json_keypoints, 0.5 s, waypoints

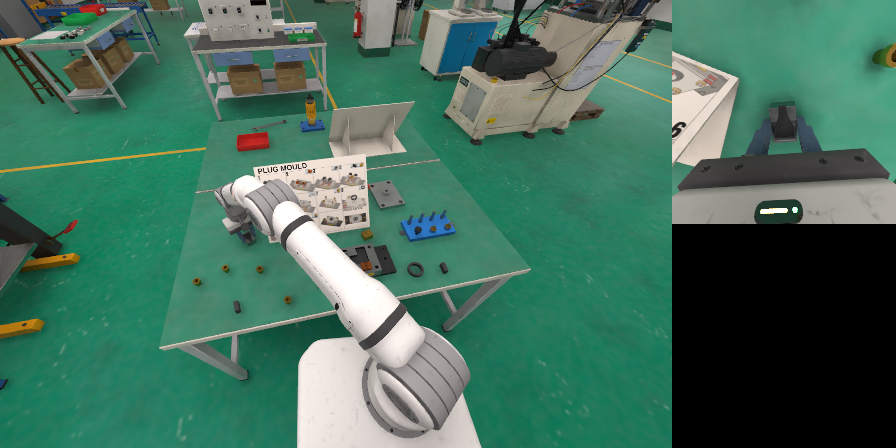R 619 446 828, 0 0 -100, -57 82 -1, 36. Base. Camera 1 144 1601, 64 -5 -76, -8 -100 0
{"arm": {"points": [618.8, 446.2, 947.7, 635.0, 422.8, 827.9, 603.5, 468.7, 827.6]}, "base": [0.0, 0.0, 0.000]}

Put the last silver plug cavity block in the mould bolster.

{"arm": {"points": [591.9, 417.8, 1007.4, 605.9, 399.4, 887.4, 580.0, 437.3, 887.4]}}
